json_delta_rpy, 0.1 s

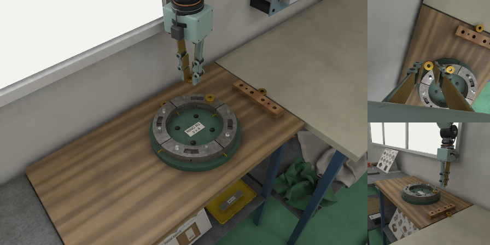R 42 -834 929, -1 0 -100, -20 98 0, 30. Base. Camera 554 -224 1585, -41 -53 -74, -76 65 -5

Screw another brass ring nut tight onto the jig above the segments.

{"arm": {"position": {"x": 15.7, "y": 2.9, "z": -0.1}, "rotation": {"roll": 0.0, "pitch": -0.3, "yaw": 8.6}, "grip": 0.00}}
